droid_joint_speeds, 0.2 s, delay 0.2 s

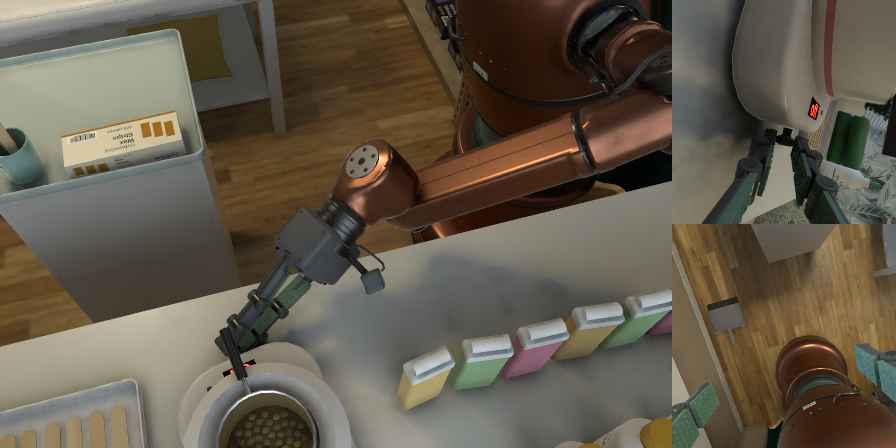R joints 155 38 -101 66 -38 101 -122, 505 68 216, 0 0 -100, 0 -100 0, 138. L joints -23 136 16 105 35 -41 17, 799 543 34, 80 42 -43, 45 7 89, 20. Torso joints 172. Camera 760 849 752, -14 -51 -85, -96 27 0

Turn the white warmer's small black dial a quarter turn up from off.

[0.00, 0.00, 0.00, 0.00, 0.00, 0.00, 0.00, 0.00, -0.10, 0.23, 0.33, -0.40, 1.53, -0.18, -1.39, 1.00, -0.002]
